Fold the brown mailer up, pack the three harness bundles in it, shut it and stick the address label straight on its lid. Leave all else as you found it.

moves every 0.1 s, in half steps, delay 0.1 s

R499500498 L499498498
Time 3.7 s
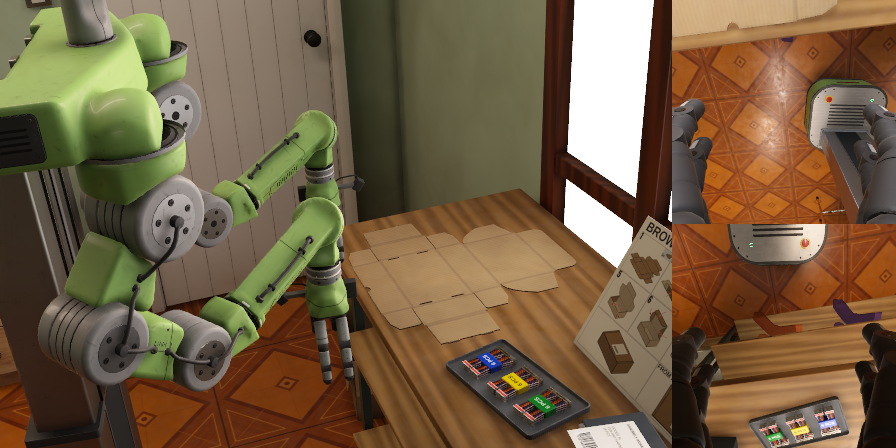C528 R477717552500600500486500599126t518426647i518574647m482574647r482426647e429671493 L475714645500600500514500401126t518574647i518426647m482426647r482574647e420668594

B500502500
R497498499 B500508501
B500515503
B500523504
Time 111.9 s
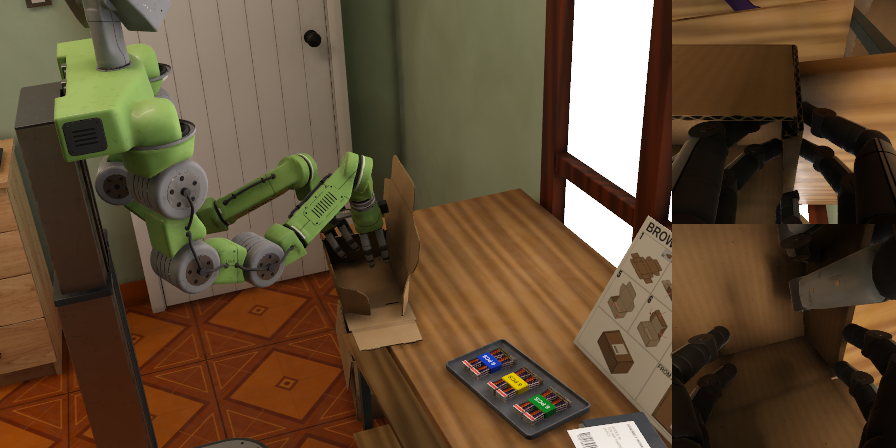C528 R501747696513593534488468594092t519447647i518555646m482553647r482448647e439711625 L486754706542590505487500599010t518517646i518491644m482492646r482517646e386720694

L499498498t500506500i500491501m500492500r500506500
R499534487 L493478499t500507500i500485501m500483500r500508500
L486458498t500501500i500491501m500488500r500502500
Ri500464499 L483444497t500504500i500491501m500488500r500505500
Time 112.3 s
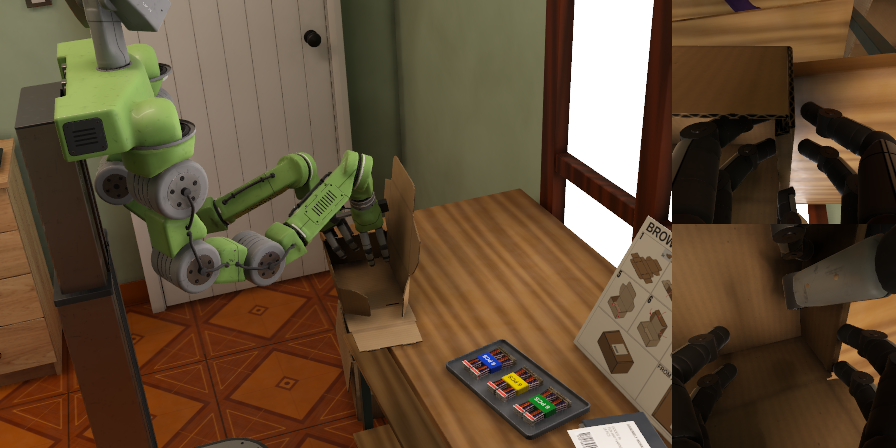C528 R501746696513593533488468594088t519447647i518552645m482553647r482448647e439710626 L484751706542590505487500599027t518523646i518481645m482481646r482524646e385718694

L481440502t500509501i500489501m500489501r500509501
Ri500465500 L481444526495496504500t500515501i500485501m500485501r500515501
Ri500466500 L483456550489492510500t500518500i500482500m500483500r500518500
Ri500466500 L490478555483486515500t500518500i500481500m500482500r500519500
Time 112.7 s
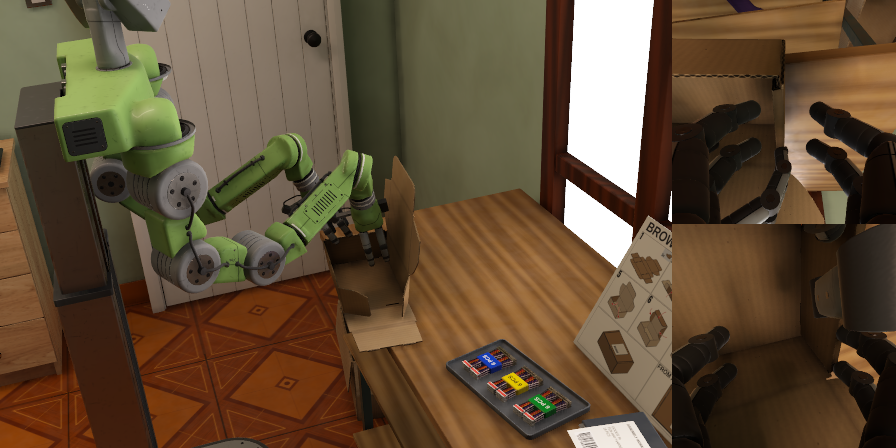C528 R501746696513593533488468594089t519447647i518552646m482553647r482448647e439710626 L480739709541591504485502599050t518534647i518468647m482467647r482534647e387713694

Ri500466500 L498498547477480517500t500518500i500481500m500481500r500519500
Ri500467500 L500508542476478520500t500518500i500481500m500481500r500519500
L501510539474480521500t500519500i500481500m500481500r500519500
L504510533473480519500t500518500i500481500m500481500r500519500
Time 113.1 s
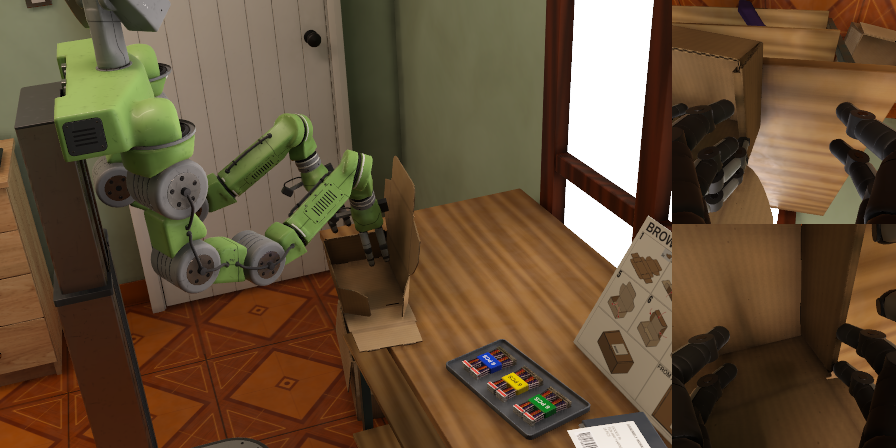C528 R501746696513593533488468594089t519447647i518552646m482553647r482448647e439710626 L478738719529596493470516594096t519557647i518445647m482444647r482557647e395707699

Ri500467500 L506510528475478518500t500514499i500481498m500482498r500518497
L506510523476478520500t500516495i500482494m500482494r500517493e540480530
Ri500468500 L507512521476480520500t500515492i500483491m500483491r500517490e542486533
Re495506504 L510514517475480518500t500519488i500482489m500476485r500519488e537480532
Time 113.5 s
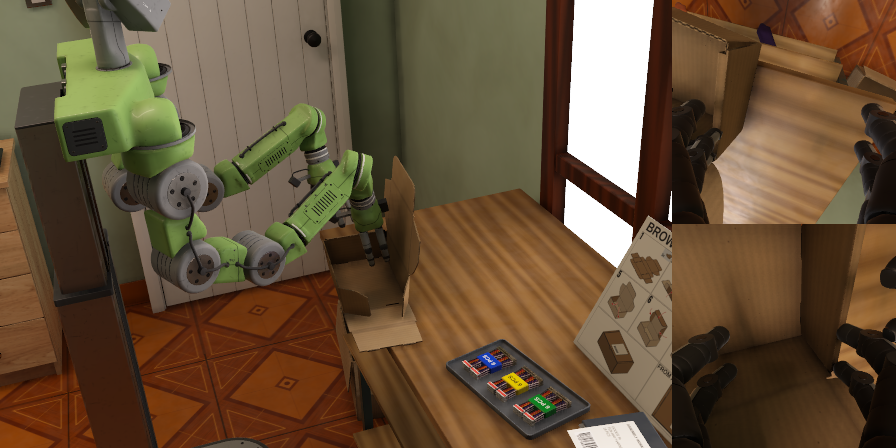C528 R501746696513593533488468594089t519447647i518552646m482553647r482448647e439710626 L479740725517596478453528584126t519578644i518422644m482424645r482579644e404702705

L509516515475480518500t500519486i500480488m500471480r500521487
L509516514476478520500t500515488i500483489m500476482
Ri500469501 L510514511476478520500i500490493m500491493r500509494
L513512509475478518500i500491493m500498499
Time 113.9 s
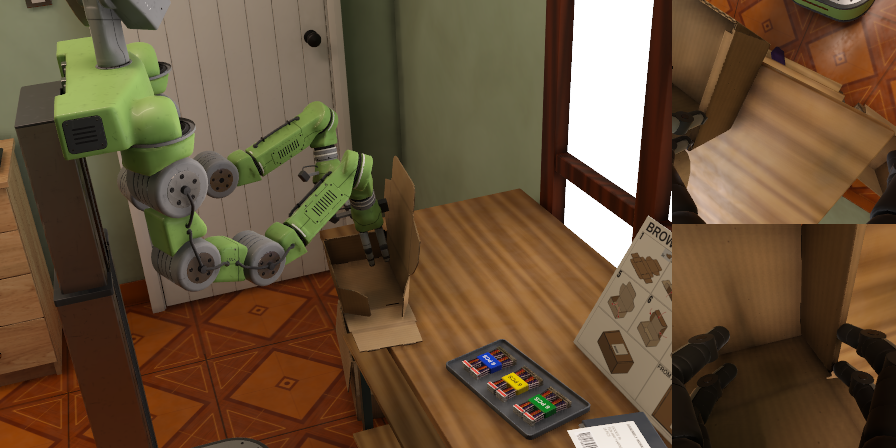C528 R501746696513593533488468594089t519447647i518552646m482553647r482448647e439710626 L480743728508592462437534570126t519599629i518404634m482398629r482601630e412696712

L513516509475478518500i500493494
Ri500469500 L510516511476478520500i500498498m500499500
L509514509476480520500
Ri500469500 L510514507475480518500e527494534
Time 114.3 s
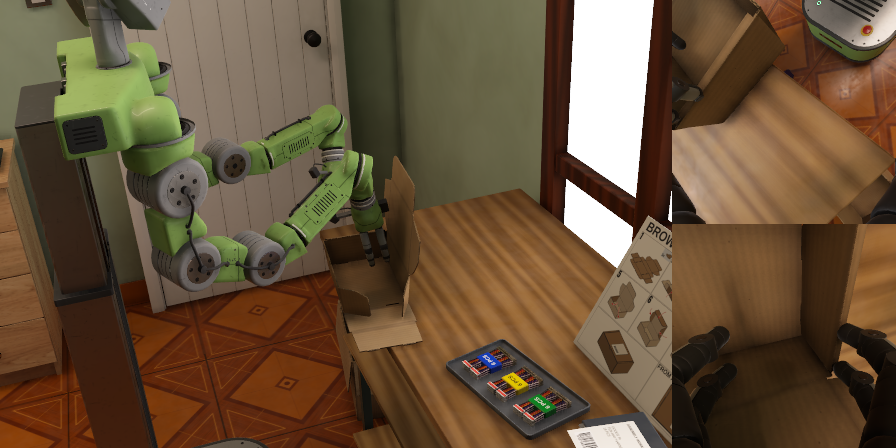C528 R501746696513593533488468594090t519447647i518553647m482553647r482448647e439710626 L482746730503584446422536552126t519601627i518398629m482396628r482602629e419691720

Re496508506 L508514503475478518500e523508531
Re496504506 L507514501475478518500m500501500e520512528
Ri500470501e496500506 L509512500475480518500e518512529
L508514498475480518500
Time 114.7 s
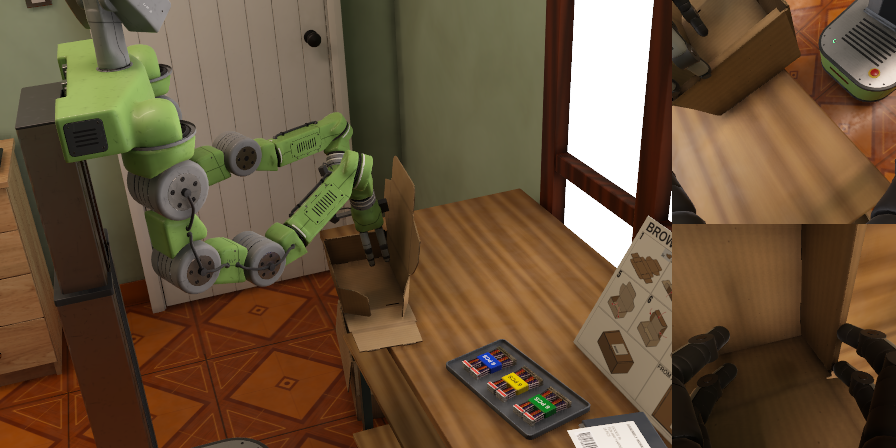C528 R501746696513593533488468594089t519447647i518552646m482553647r482448647e439710626 L483749730501573431411532532126t519601627i518398629m482398629r482602629e424693727

L507512497475480518500
Ri500471501 L507512492475478518500
L507512490475478518500
L507512490475480518500
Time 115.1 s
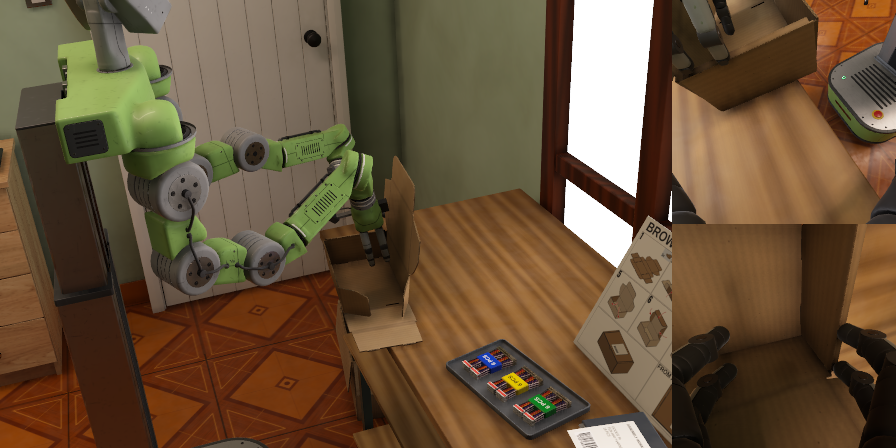C528 R501746696513593533487468594089t519447647i518552647m482553647r482448647e439710626 L485751729504559419403523512126t519601627i518398629m482398629r482602629e427692733

L507510490475480518500
Ri500472500 L506510489476478520500
L507512486478478519500
L507510481479482516500
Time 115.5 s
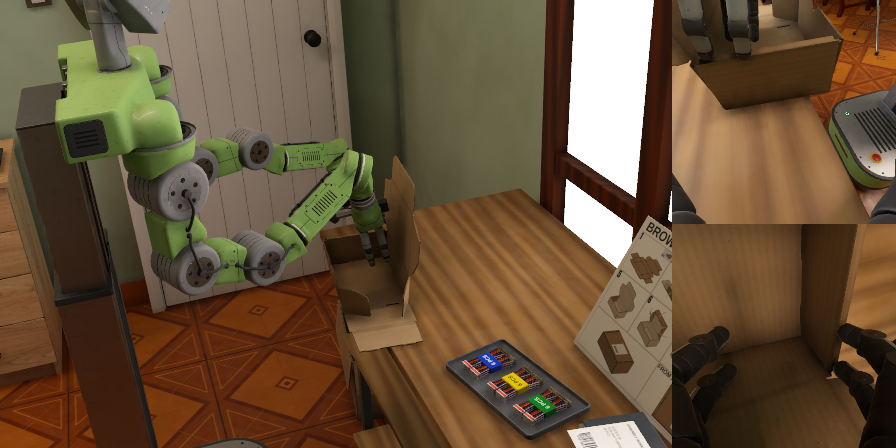C528 R501746696513593533487468594089t519447647i518552646m482553647r482448647e439710626 L486753727509544411401509494126t519601627i518398629m482398629r482602629e428695736

L506510475480484514500
L507506464488490508500
R497536488i500473501 L508504456
L508502456
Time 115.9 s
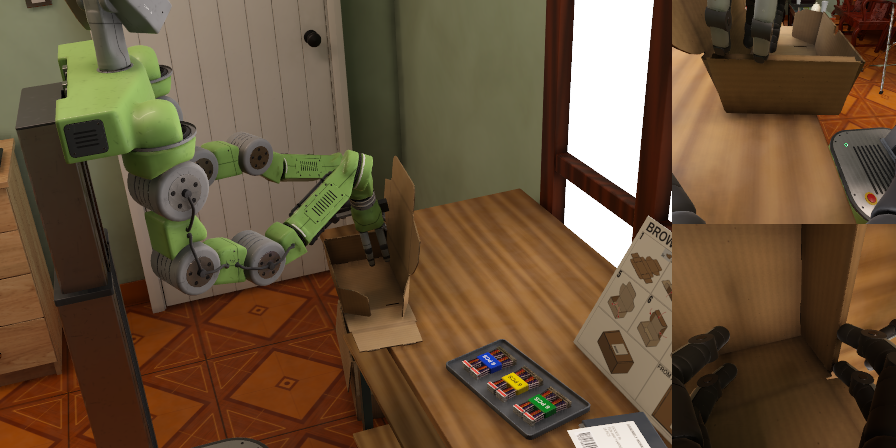C528 R501746696513593533488468594089t519447647i518552646m482553647r482448647e439710626 L488754721515534407401500484126t519601627i518398629m482398629r482602629e427698732

L506502460
Ri500474501 L504502476
hold
hold
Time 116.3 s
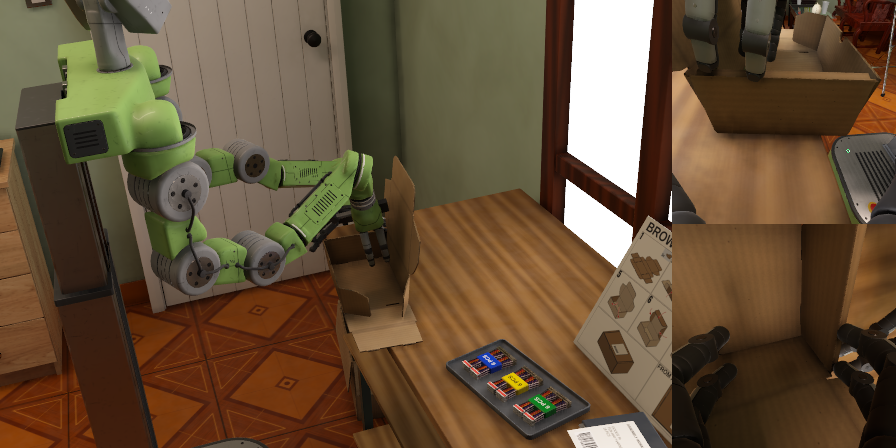C528 R501746696513593533488468594089t519447647i518552646m482553647r482448647e439710626 L489755714515535407401500484126t519601627i518398629m482398629r482602629e426700729

hold
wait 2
Ri500475502 L501502497
hold
hold
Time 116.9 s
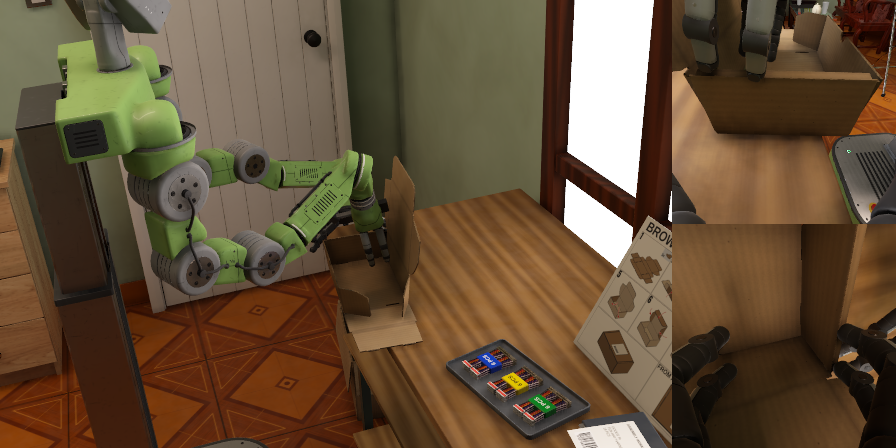C528 R501746696513593533488468594090t519447647i518553646m482553647r482448647e439710626 L489755714515534407401500484126t519601627i518398629m482398629r482602629e426700729

L502500499
hold
L503500497
L504502485
L504502471
L506504464
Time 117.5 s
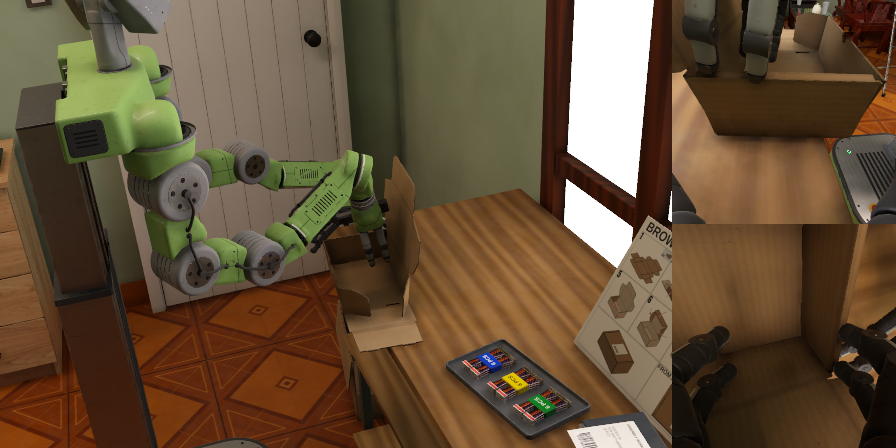C528 R501746696513593533488468594090t519447647i518553646m482553647r482448647e439710625 L489755712515534407401500484126t519601627i518398629m482398629r482602629e425700727

L507504462
L506504464
L504502471t500497502i500503502m500503502r500497502
Lt500492507i500510506m500510506r500490506
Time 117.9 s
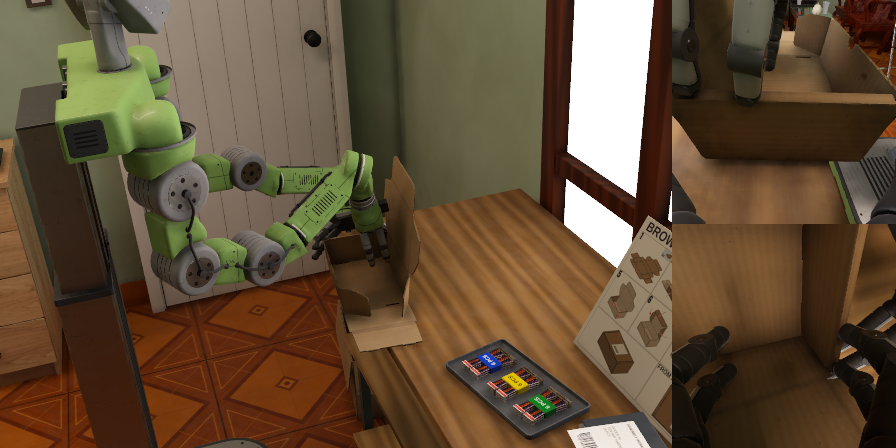C528 R501746695513593533488468594090t519447647i518553646m482553647r482448647e439710625 L490756705515535407401500484126t519601627i518398629m482398629r482602629e424702722

Ri500475501 L502500499t500488510i500513509m500513509r500487508
L503498505t500488509i500513508m500513508r500488507
L500498504t500487509i500498499m500511507r500489507
L498498505t500500499m500510507r500489508
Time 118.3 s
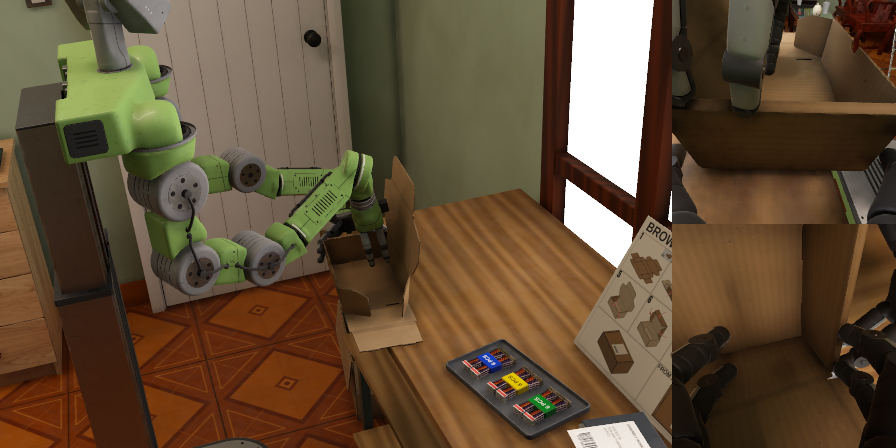C528 R501746696513593533488468594090t519447647i518553646m482553647r482448647e439710625 L491755704515534407401500484126t519589637i518409636m482412638r482589637e424702722

L500498504t500503498m500511507r500489507
L500498504t500498501i500503502m500504502r500497501
L500498504t500489506i500514508m500514505r500487504
Ri500476502 L500498504t500482509i500524512m500525508r500476507
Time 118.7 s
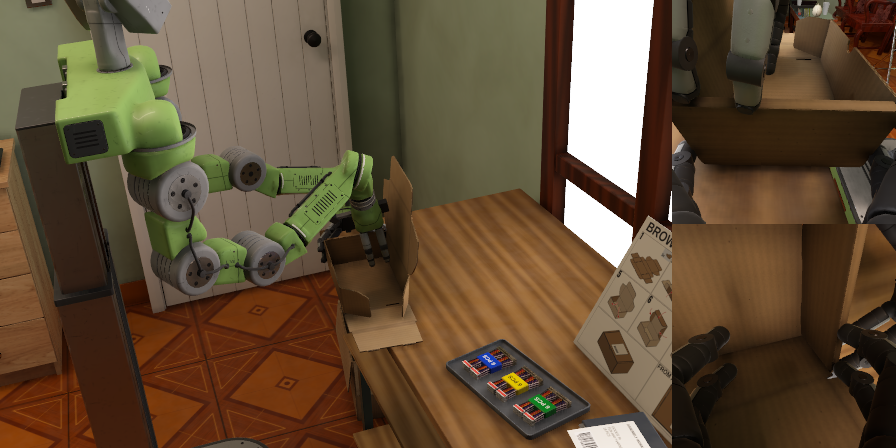C528 R501746696513593533488468594089t519447647i518553646m482553647r482448647e439710625 L490755705515534407401500484126t519588638i518406634m482416641r482583641e424702723

L500498504t500483507i500524510m500529508r500473508
Li500517507m500529508r500473508e488546492
Ri500476502 L501500502t500489504i500514506m500530508r500473508
Lr500472508
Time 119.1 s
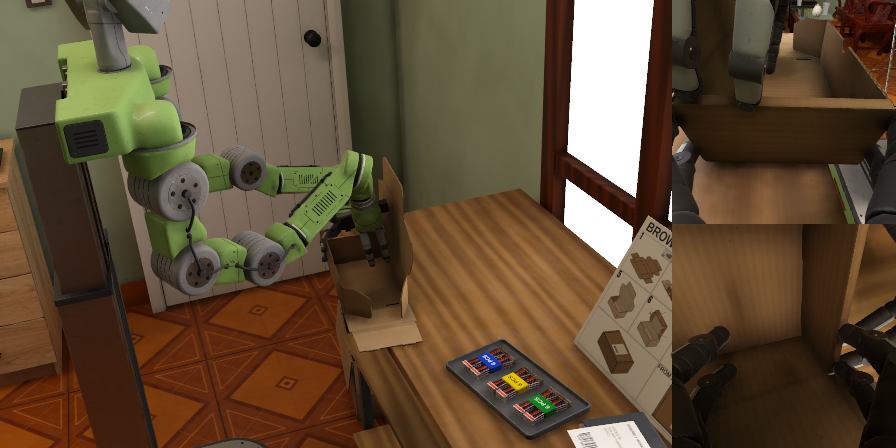C528 R501746695513593533488468594090t519447647i518553646m482553647r482448647e439710625 L490755706515534407401500484126t519581641i518416640m482419642r482580642e424701723

Lm500529508
Li500513505m500528508
hold
R496530491
R494510492 Li500512505m500530508r500471508
R492484488487502500500t500497500i500479503m500503500r500496500
R487466466493508508500t500495500i500482503m500505500r500494500
R482454442500514515500i500486501
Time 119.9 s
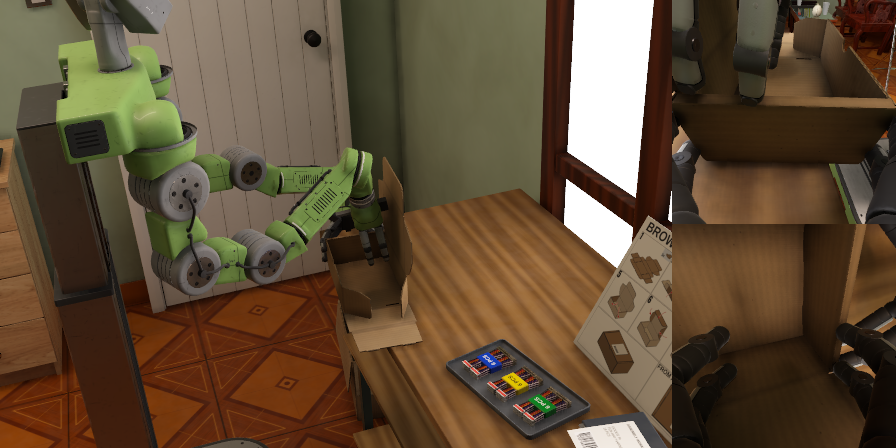C528 R500744694512595530490471595084t519446647i518545649m482555647r482446647e438708625 L491755706515534407401500484126t519581641i518417640m482419642r482580642e424701723

R479458426507520521500i500508499 Lt500490504i500510505r500470508
R480468419511524524500i500519498
R481474416512524525500i500519498
R482476418511524528500i500513498
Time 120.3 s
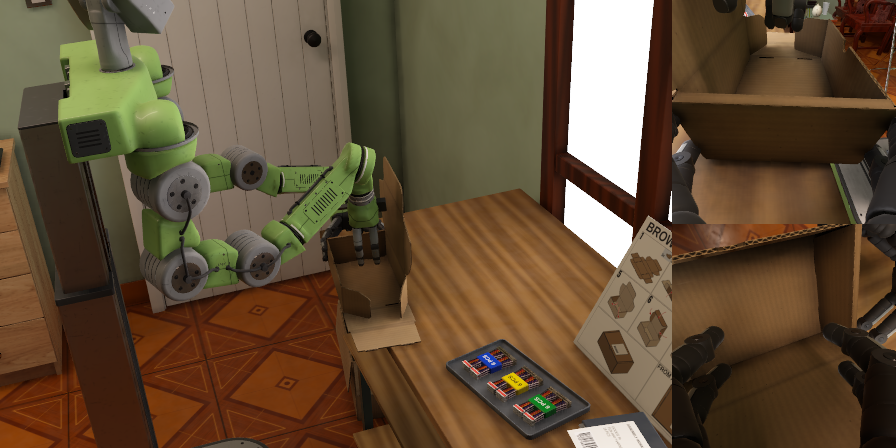C528 R496736679503594535509465593091t519442647i518549649m482558647r482442647e435706615 L490755706515534407401500484126t519580641i518416639m482418641r482580642e424701723

R483478420511524528500i500506498
R484480422513526527500t500499500i500504499m500501500r500499500
R487486424513526527500t500493500i500508500m500507500r500493500 Lt499491503i500510504m500532509r500470508
R492492431513524527500t500487500i500513500m500512500r500488500
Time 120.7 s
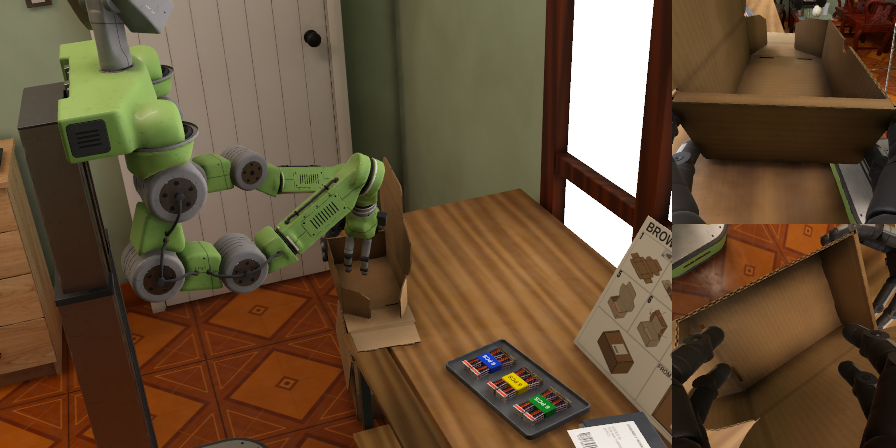C528 R493732662492589544533460585100t519442647i518558647m482558647r482442647e430702606 L490755706515534407401500484126t519580641i518416639m482418641r482580642e424701724

R497500435513524527500t500484499i500515499m500515499r500485499
R498506439513524527500m500511499r500489499
R500510443513524527500
R503512446513524527500
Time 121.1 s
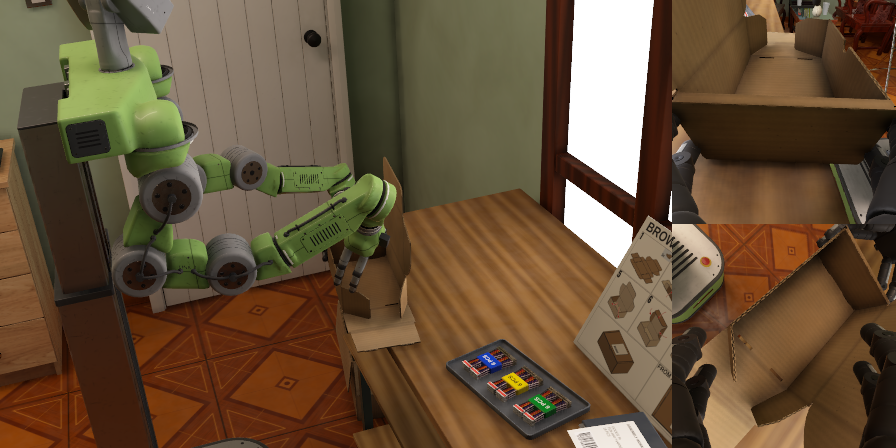C528 R492731649484582555556461573126t519425646i518574646m482574646r482426646e428699601 L490755706515534407401500484126t518580641i518416639m482418641r482580642e424701724

R503514446513524527500
R504514447512524525500 Lt500492503i500509504m500533509r500469508
R505516449512524525500
R504518452512526525500
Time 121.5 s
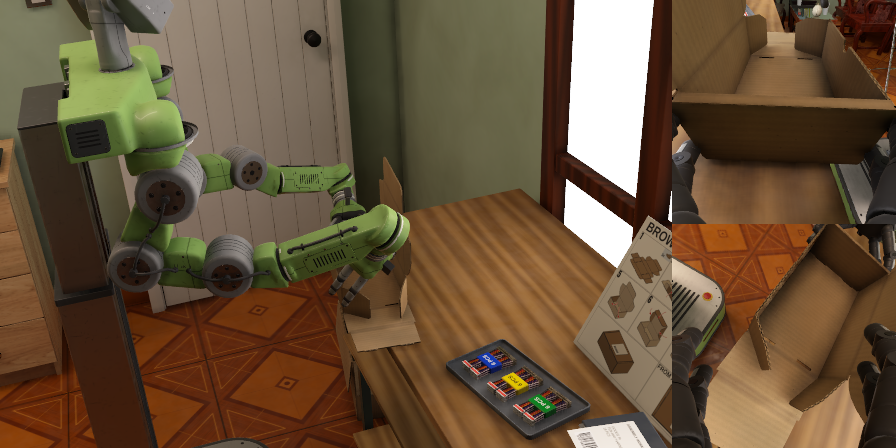C528 R493734638480572566575468558126t519424646i518575646m482575646r482425646e429698597 L490755706515534407401500484126t518580641i518416639m482418641r482580642e424701723

R507524457512526525500
R510528465512524525500 Lt500493503i500508504m500534509r500468508
R514536474512524525500
R515542480512524525500
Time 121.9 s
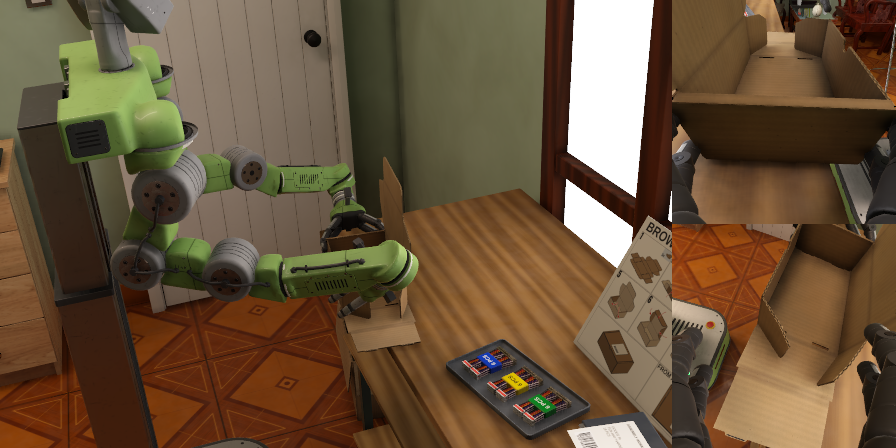C528 R495739630480562576589479540126t519424646i518575646m482575646r482425646e432699594 L490755706515535407401500484126t518580641i518416639m482418641r482580642e424701723

R518548487512524525500
R520552495514524525500 Li500507503m500535509
R518550509512522521500
R514544525508518516500
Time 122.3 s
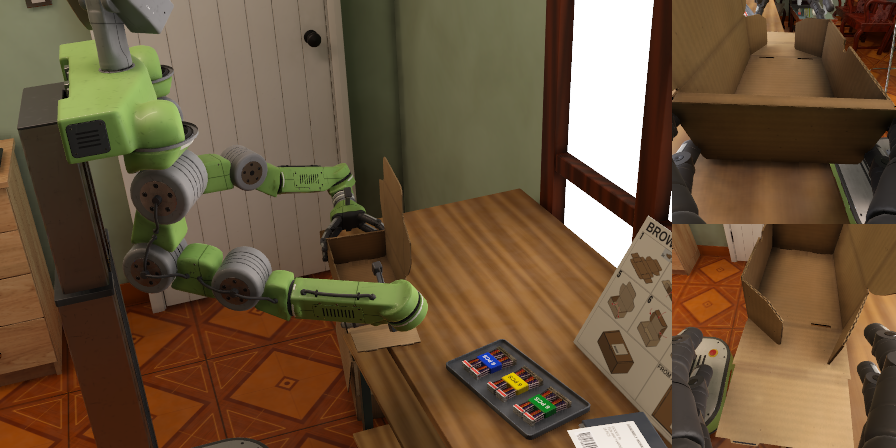C528 R500750629483550585597495522126t519424646i518575646m482575646r482425646e436704592 L491755706515535407401500484126t519580641i518416639m482419641r482580642e424701723

R504530538502510510500
R497514541501504502500t500505501i500496501m500497501r500504501 Li500506503m500536509
R497504526t500510501i500490501m500491501r500510501
R497498508t500513500i500487500m500488500r500512500 Lt500494503r500467508
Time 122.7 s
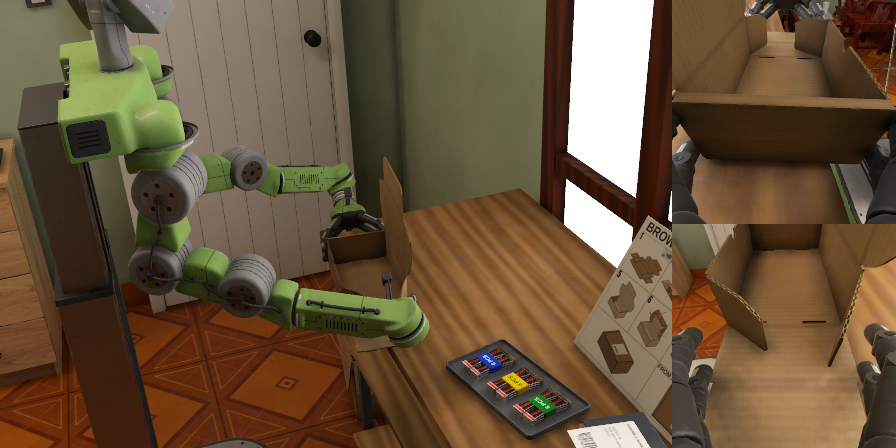C528 R501755636486547587599500516126t519427646i518573646m482574646r482427647e436707593 L490755706515535407401500484126t519580641i518416639m482419641r482580642e424701723

Rt500511500i500489500m500489500r500511500
Rt500508499i500489499m500490499r500510499
R498498501t500505500i500488500m500489500r500511500 Lm500537509r500468508
Rt500504500i500488500m500488500r500511500 Lt500494502
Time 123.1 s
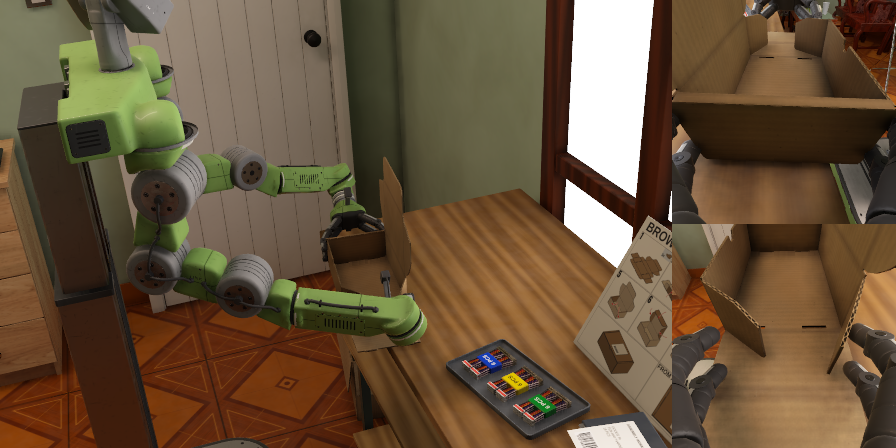C528 R501755636486547587599500516101t519441646i518558646m482559647r482442647e436707594 L490755706515535407401500484126t519581641i518416639m482419642r482580642e424701723

Rt500505500i500500501m500488500r500512500 Lr500467508
R498498501t500507500i500503500m500488500r500511500
Rt500508500m500495500r500504500
R497498503t500509500m500495500r500504500
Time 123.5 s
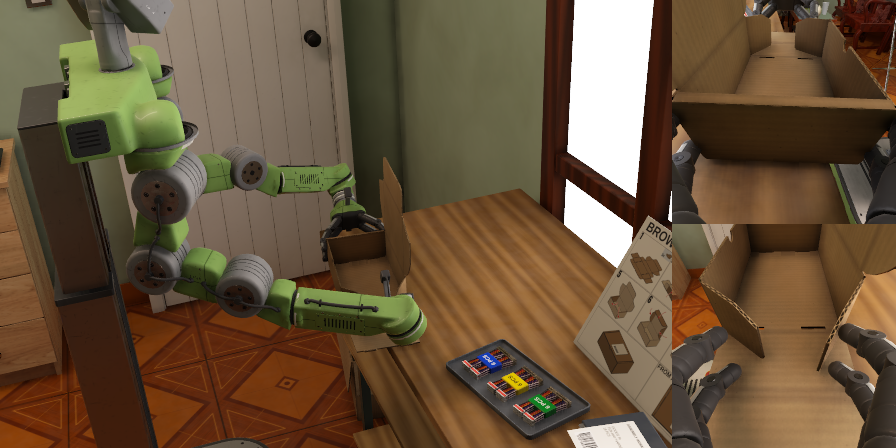C528 R501755637486547587599500516091t519448647i518555647m482545647r482455647e436707594 L490755706515535407401500485126t519581641i518416639m482419642r482580642e424701723

Rt500509500i500501500m500498500
R497498503t500500501i500492501m500493500r500507500
Rt500504500i500482500m500484498r500516498
R498498505t500504500i500481500r500515498
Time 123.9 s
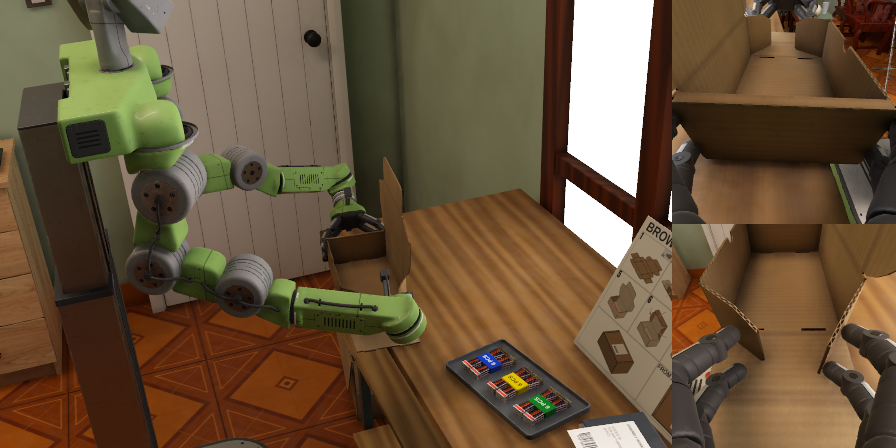C528 R501755637486547587599500516083t519455647i518553647m482541647r482459647e435707594 L490755706515535407401500485126t519581641i518416639m482419642r482580642e424701723

R495498522t500499499i500495499m500508500r500492500 Lr500466509
R490500540
R489498552i500505500
R489498553i500504500
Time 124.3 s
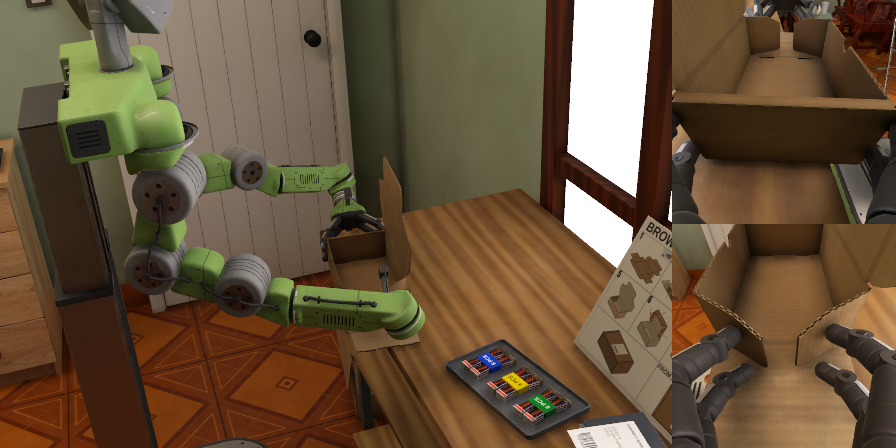C528 R500755643486547587599500516074t519455646i518544646m482542646r482458647e433708596 L490755706515535407401500485126t519581641i518416639m482419641r482580642e424701724

R490498555
R489498553i500503500
R490498551t500500501
R492498544t500497501i500504500m500503500r500497500 Lt500496502i500504502m500528509r500474508
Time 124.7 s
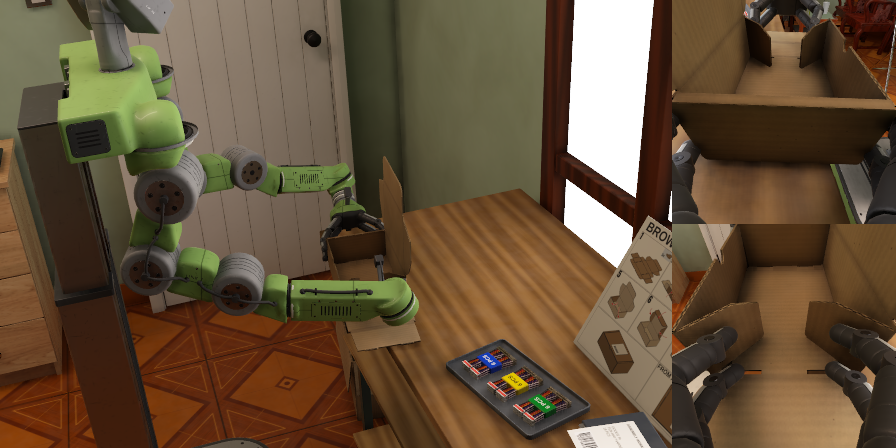C528 R498755655486547587599500516076t519454646i518546646m482545646r482455647e431709599 L490755707515535407401500484126t519580641i518416639m482419641r482580642e424701724

R494498525t500495501i500506500m500504500r500496500 Lt500499501i500502501m500509504r500492504
Rt500494500i500507500 Lt500501500i500499500m500499500r500501500
Lt500501499r500501499
hold
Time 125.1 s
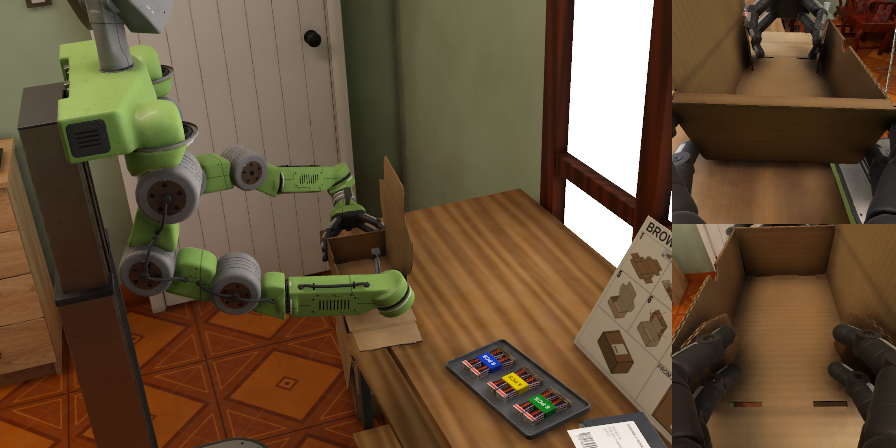C528 R497754659486547587599500516084t519450647i518550647m482549646r482451647e431709599 L490755706515535407401500484126t519582641i518414638m482416641r482581642e424701723

Li500501500r500499500
Lm500502500
Li500502500
R498498496t500503500i500499500m500497500r500503500 Lt500499501r500498501
R502496481t500506500i500496500m500494500r500505500 Li500502501m500502501
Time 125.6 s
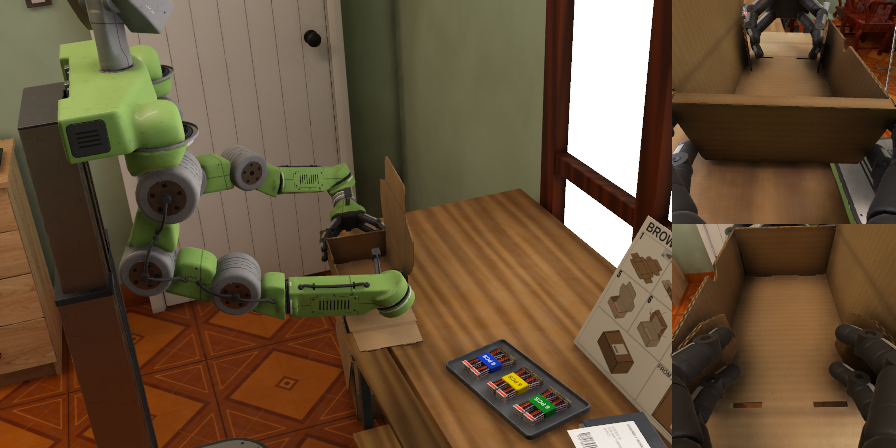C528 R497754659486547587599500516086t519450647i518551647m482549646r482451647e430709599 L490755706515534407401500484126t519582640i518414638m482416640r482582641e424701723

R505494463t500498500i500501500m500503500r500497500 Lm500503501
R508490441t500488499i500510500m500511500r500489500
R510488427t500480499i500519499m500517500r500483500 Lt500498500
R510482422t500480498i500519499 Lr500497501
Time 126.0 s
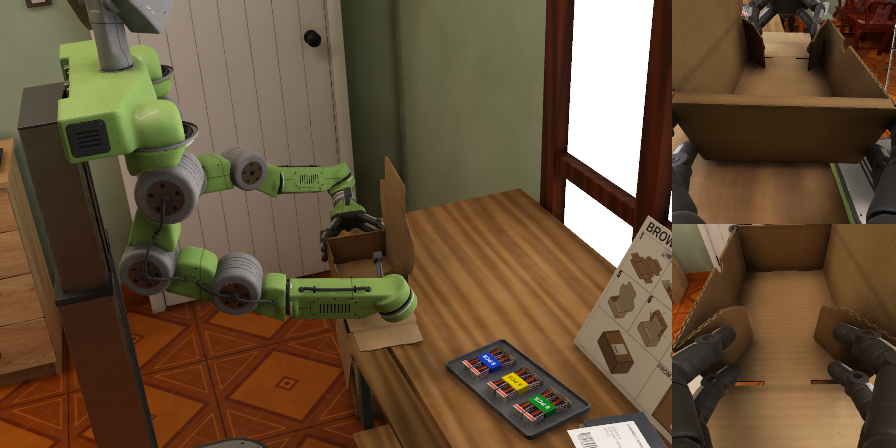C528 R499753650486547587599500516091t519446647i518553647m482553647r482447647e432707597 L490755706515534407401500484126t519582640i518414638m482417640r482582641e424701723

R511480429i500511499 Li500502501m500503502
R509482443t500499500i500501500 Lt500505498i500497499m500498499r500501500
R506488460t500505501i500496500 Lt500502500i500503502m500504502r500496502
R500492480t500506501 Lt500497503i500509505m500510505r500489505
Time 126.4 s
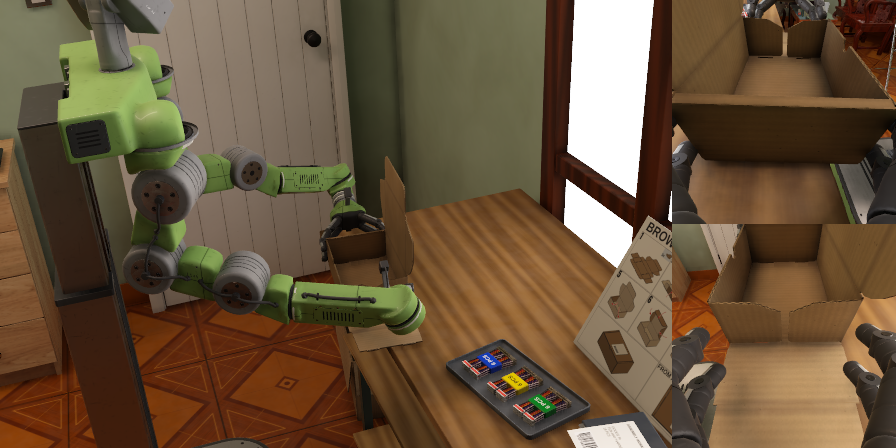C528 R501750636486547587599500516118t519432646i518567646m482562646r482437647e435705593 L490755706515534407401500484126t519584639i518413637m482416640r482582641e424701723

R499496494i500497500 Lt500503500i500500501m500496499r500506497
Lt500504498m500494497r500508496
Lt500505497i500497499m500493496r500508495
Lt500502499m500497498r500503498
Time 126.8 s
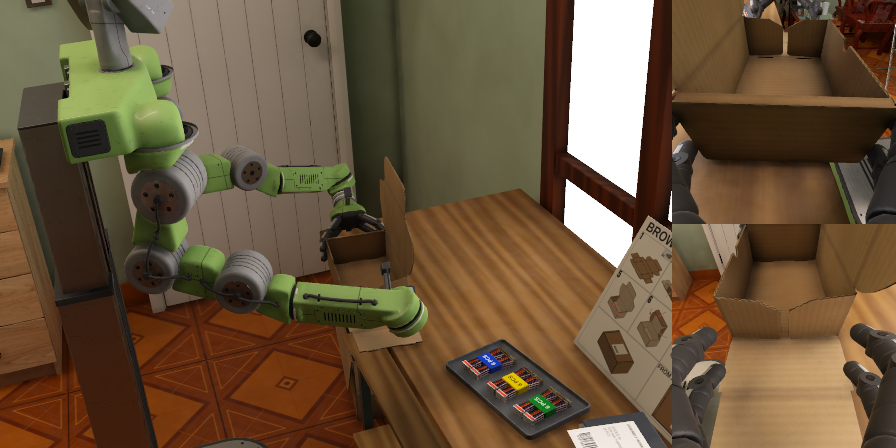C528 R501749635486547587599500516110t519437646i518563646m482563646r482437647e435704593 L490755706515534407401500484126t519587639i518413638m482413639r482587639e424701723

Lm500500499
R496498502 L497498499m500501501r500499501
L496496500t500499500
hold
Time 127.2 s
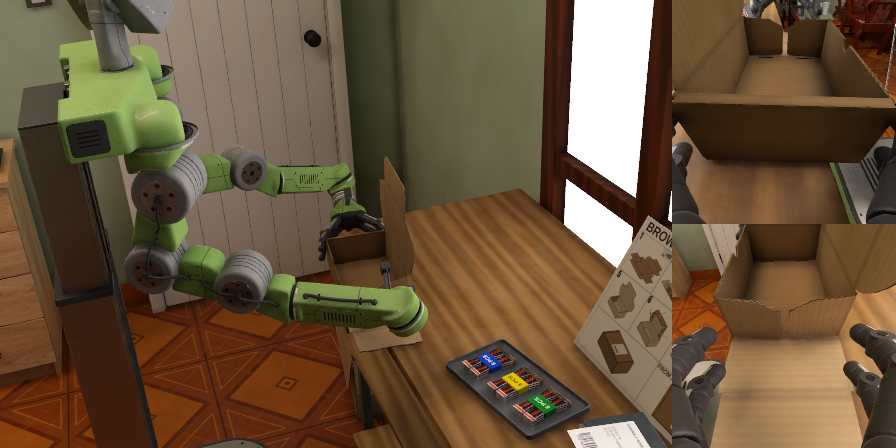C528 R501749635486547587599500516110t519437646i518563646m482563646r482437647e435704593 L490755706515535407401500484126t519588638i518412638m482412638r482588638e424701723

hold
hold
R496500491497496495500 Lt500498502i500504503m500505503r500495503
R494502483496490486500 Lt500496503i500506504m500506504r500494504
R492504473494482478500 Lt500495503i500506504
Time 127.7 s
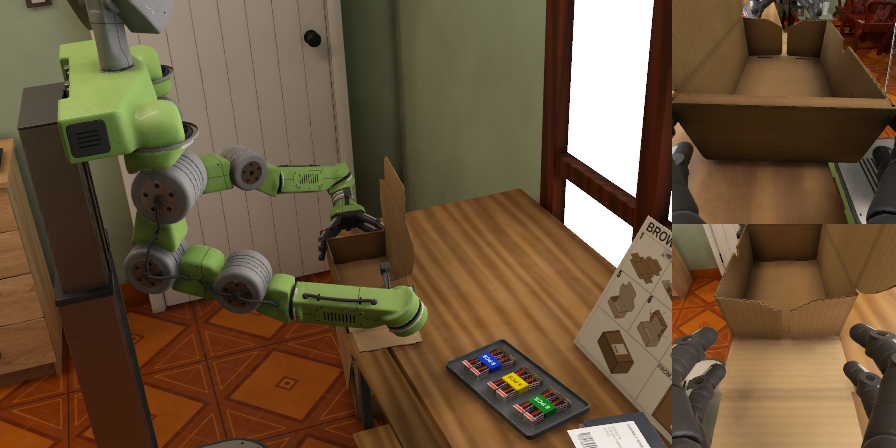C528 R501749634486548586598497518110t519437646i518563646m482563646r482437647e435704593 L490755706515534407401500484126t519586639i518413639m482414640r482586640e424701723

R490504465495478474500 Lt500498501i500505502m500504502r500496502
R489502461494478472500 Lt500490504i500518507m500517506r500483506
R487500462494476472500 Lt500480507i500533510m500532509r500468509
R487498462493476470500 Lt500477508i500537510m500537509r500463509
